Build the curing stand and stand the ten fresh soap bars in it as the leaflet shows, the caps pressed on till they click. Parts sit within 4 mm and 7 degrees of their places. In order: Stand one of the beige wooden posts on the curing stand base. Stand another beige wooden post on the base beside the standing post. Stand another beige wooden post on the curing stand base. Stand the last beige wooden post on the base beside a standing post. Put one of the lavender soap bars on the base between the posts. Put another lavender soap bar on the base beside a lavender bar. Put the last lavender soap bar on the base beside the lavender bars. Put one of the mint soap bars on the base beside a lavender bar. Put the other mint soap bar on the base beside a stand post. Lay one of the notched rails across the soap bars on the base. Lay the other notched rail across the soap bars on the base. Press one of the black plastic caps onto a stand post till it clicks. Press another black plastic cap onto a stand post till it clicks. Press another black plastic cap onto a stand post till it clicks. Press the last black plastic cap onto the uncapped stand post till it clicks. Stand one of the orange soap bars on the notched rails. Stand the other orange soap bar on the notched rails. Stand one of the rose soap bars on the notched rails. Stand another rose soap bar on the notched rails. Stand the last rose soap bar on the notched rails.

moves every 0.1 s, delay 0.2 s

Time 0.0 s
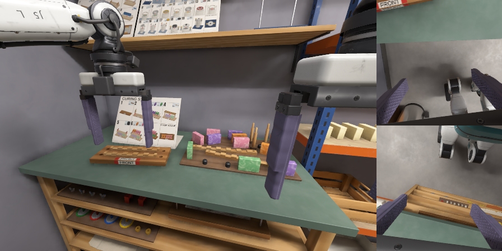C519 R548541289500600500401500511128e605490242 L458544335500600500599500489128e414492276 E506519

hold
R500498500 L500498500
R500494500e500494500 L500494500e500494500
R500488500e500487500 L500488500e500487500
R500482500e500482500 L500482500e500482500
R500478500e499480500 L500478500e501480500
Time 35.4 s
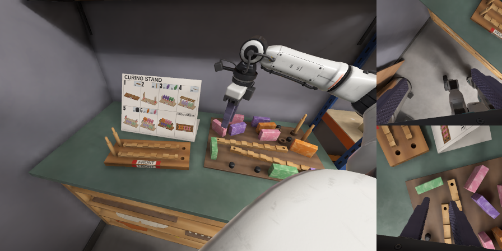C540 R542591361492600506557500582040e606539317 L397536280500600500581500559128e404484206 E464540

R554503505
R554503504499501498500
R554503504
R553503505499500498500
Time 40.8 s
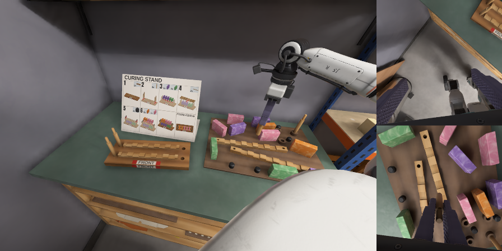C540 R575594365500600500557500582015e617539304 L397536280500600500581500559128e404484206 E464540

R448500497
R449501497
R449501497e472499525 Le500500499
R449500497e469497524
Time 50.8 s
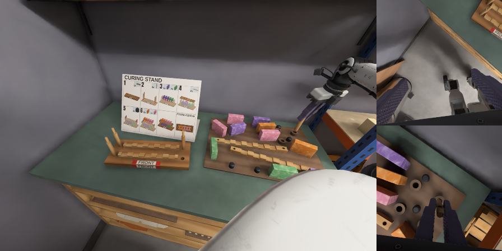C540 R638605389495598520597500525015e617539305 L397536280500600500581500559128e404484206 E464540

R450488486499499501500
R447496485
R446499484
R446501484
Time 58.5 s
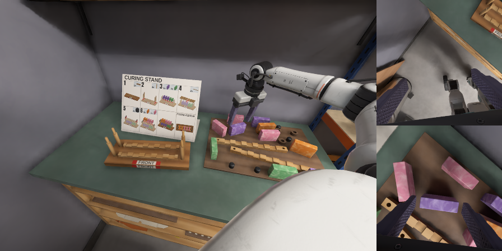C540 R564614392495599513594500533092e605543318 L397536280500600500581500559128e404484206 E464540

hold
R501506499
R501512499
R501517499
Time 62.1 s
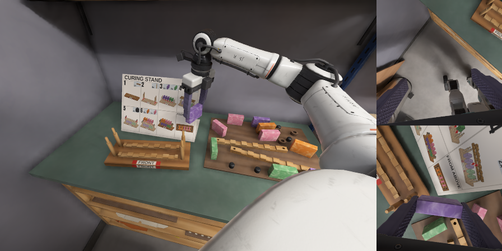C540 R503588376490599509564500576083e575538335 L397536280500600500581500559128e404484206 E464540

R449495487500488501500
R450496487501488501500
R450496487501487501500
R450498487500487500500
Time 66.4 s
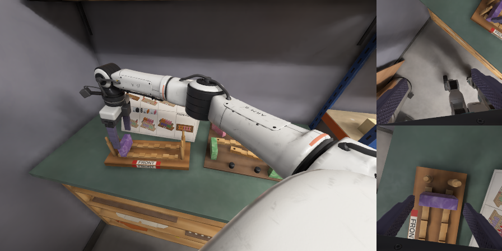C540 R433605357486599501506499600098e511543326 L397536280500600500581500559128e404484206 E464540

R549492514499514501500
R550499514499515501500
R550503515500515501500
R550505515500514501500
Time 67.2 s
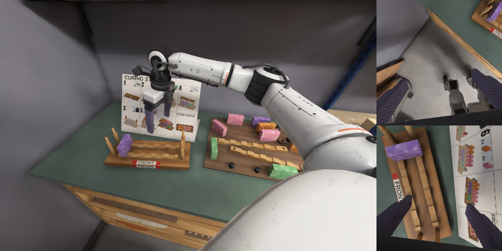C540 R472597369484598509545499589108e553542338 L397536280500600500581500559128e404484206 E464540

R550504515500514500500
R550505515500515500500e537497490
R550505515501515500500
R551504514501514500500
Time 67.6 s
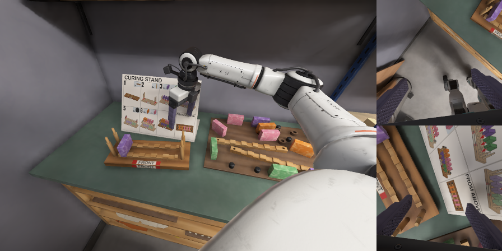C540 R495599376485598513564500577108e572544335 L397536280500600500581500559128e404484206 E464540

R551504514500514501500
R550504515501515501500
R551505515501515500500
R551505515501514500500
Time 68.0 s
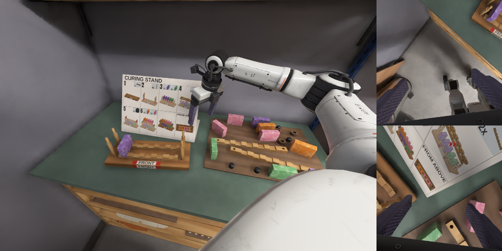C540 R517602382487598517580500560108e588543329 L397537280500600500581500559128e404484206 E464540

R551505515501514500500
R551504515501515500500
R551504515501515500500
R551505514501515500500
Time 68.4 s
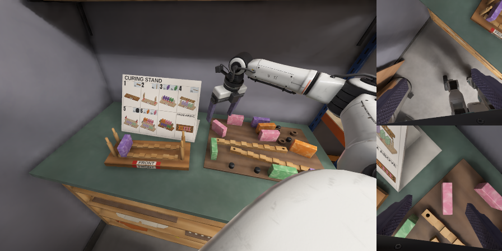C540 R540604389490597521591500541108e600543322 L397537280500600500581500559128e404484206 E464540

R551504515501515500500
R551504515501515500500
R550504514502514500500
R551504514502514499500
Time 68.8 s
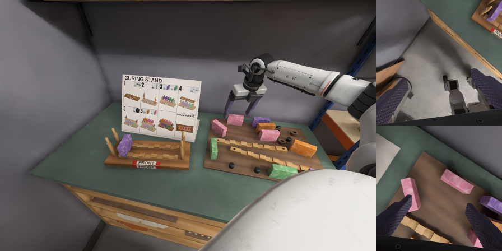C540 R563606396495597524598500518108e607542316 L397537280500600500581500559128e404484206 E464540

R552504514501515499500
R547506514501514500500
R541508512502512500500
R530511509501509499500
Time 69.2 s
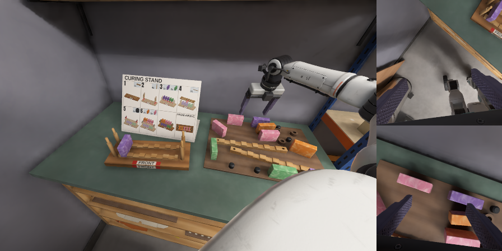C540 R586608402501597526600500496108e609541314 L397537280500600500581500559128e404484206 E464540

R518514505501505499500
R507512502501502499500
R503506500
hold
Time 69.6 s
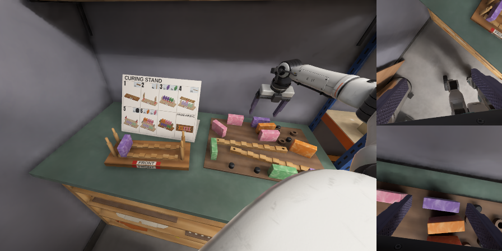C540 R599613406504596527598501482108e609542314 L397537280500600500581500559128e404484206 E464540

R500500500
hold
R500503500
R500508499500499500500
R500514499
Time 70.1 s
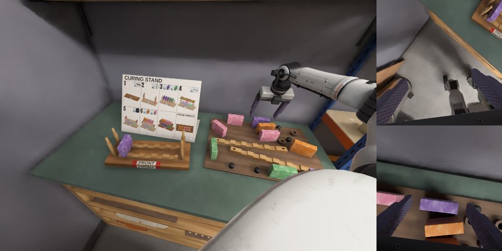C540 R600614406505596527598500482108e609542314 L397537280500600500581500559128e404484206 E464540

R500519499
R500518500
R500513500
R500507500
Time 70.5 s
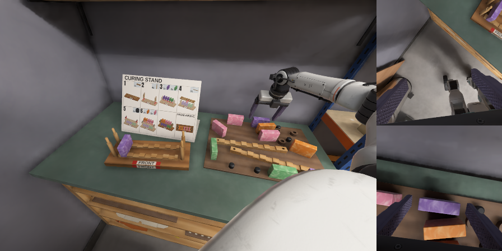C540 R600620406505596527598500482108e609543314 L397537280500600500581500559128e404484206 E464540

R500503500
hold
R500500500
hold
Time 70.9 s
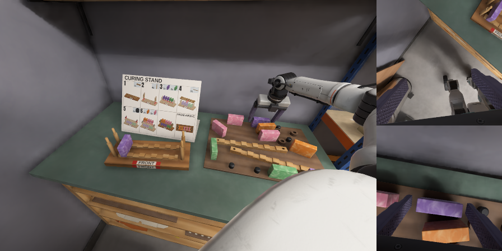C540 R600624406505596527598500482108e608544315 L397537280500600500581500559128e404484206 E464540

R500500500500500500460
R500500500500500500460
R500500500500500500460
R500500500500500500460
R500500500500500500490
R500500500500500500490
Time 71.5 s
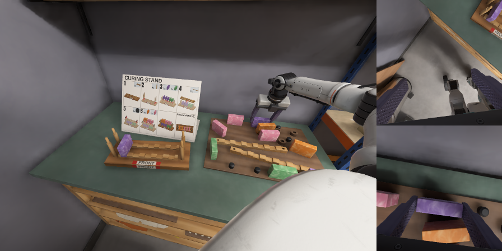C540 R600624406505596527598500482083e608544315 L397537280500600500581500559128e404484206 E464540

R500493500500500500490
R499482500
R494469498500498500500
R486460495500495500500
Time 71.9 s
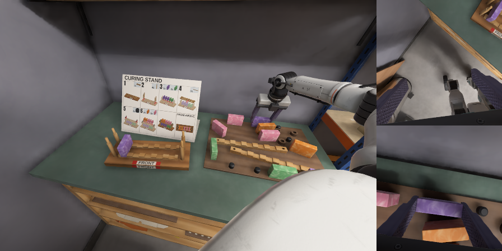C540 R600622406505596527598500482083e608544314 L397537280500600500581500559128e404484206 E464540

R475459493500492500500
R464464490500489500500
R456472487499487500500
R453479486499486500500
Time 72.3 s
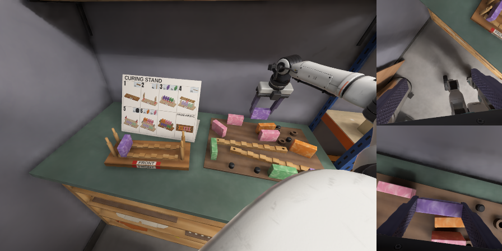C540 R592605403503596528600500492083e610541312 L397537280500600500581500559128e404484206 E464540

R450485485500485501500
R449490485500484501500
R448492485499484501500
R447493484499484500500
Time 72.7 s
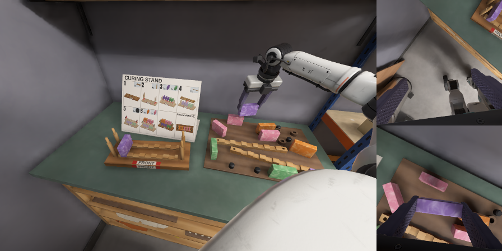C540 R571597397497596528599499514083e610540313 L397537280500600500581500559128e404484206 E464540

R448494484500484500500e488499512 Le500501500
R449494484500484501500e487498513
R449493485500484501500e485500514
R448495484499484500500e481501516
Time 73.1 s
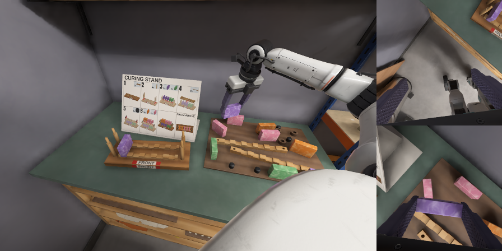C540 R547593390490596526593499538083e606541317 L397536280500600500581500559128e404484206 E464540

R448494484500484500500e478500517
R449494484500484500500e477500516
R449494484500484501500
R448494484500485501500
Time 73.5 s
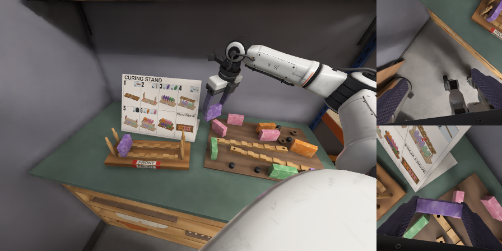C540 R525591383484596522580499559083e597540324 L397536280500600500581500559128e404484206 E464540

R448494483500485500500
R449494483500484500500
R449494484500484501500
R449494484500484501500
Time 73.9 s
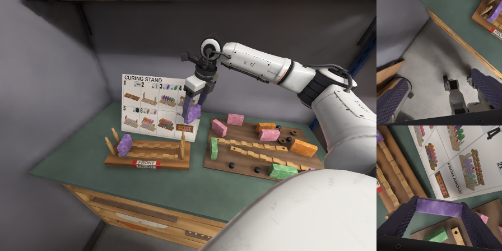C540 R501588375479596518564500577083e584541332 L397536280500600500581500559128e404484206 E464540

R449496483500484500500
R449498483500484500500e460496508
R449501484500484501500e460497506
R450504484501485501500e459500503
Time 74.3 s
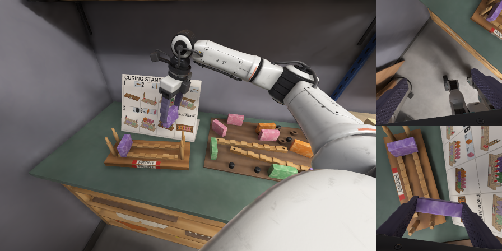C540 R479587367476596511543500590083e567540337 L397536280500600500581500559128e404484206 E464540

R451510484501485501500e459502501
R453517485500485501500
R458526486500487501500
R467535489501490501500
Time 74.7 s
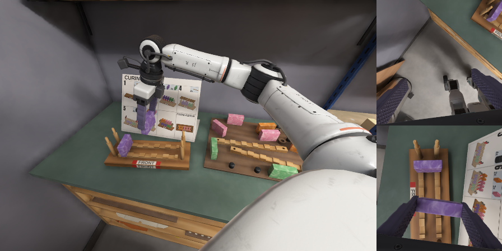C540 R457590360473596505520500598083e548540338 L397536280500600500581500559128e404484206 E464540

R478537493501493500500
R489534496500497500500
R496527499500499501500
R499520501
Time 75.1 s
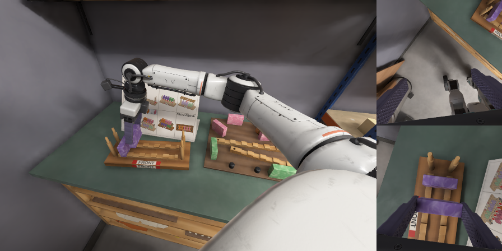C540 R444604356473596502506500600083e535546336 L397536280500600500581500559128e404484206 E464540

R500512500
hold
hold
hold
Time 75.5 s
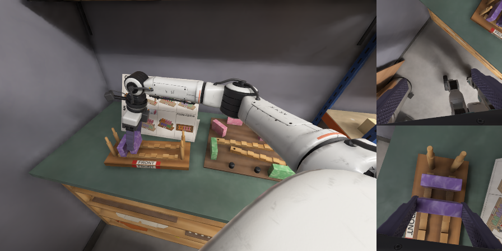C540 R443612356472596502505500600083e534550335 L397536280500600500581500559128e404484206 E464540

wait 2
R502504500
R503509499499500499500
R502510499
R500507500500500500500
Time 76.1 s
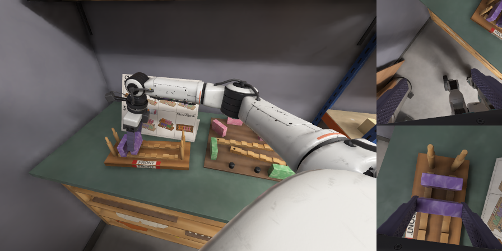C540 R443613356472596502505500600083e535550335 L397536280500600500581500559128e404484206 E464540

R500506500
R500505500
R500503500
hold
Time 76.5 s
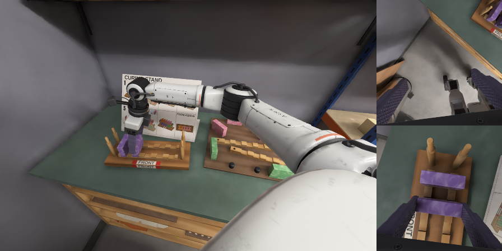C540 R444617355473596501506500600083e534552335 L397536280500600500581500559128e404484206 E464540

hold
R501501500500500500515
hold
hold
R500500500
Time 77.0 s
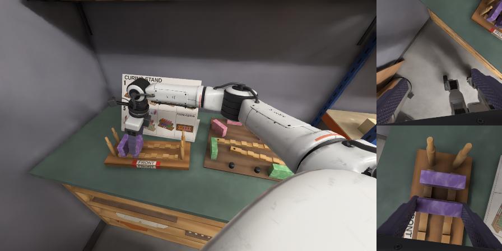C540 R444617356472596501506500600085e535552335 L397536280500600500581500559128e404484206 E464540

R500493500
R499481500
R502468499
R507457498500500499500
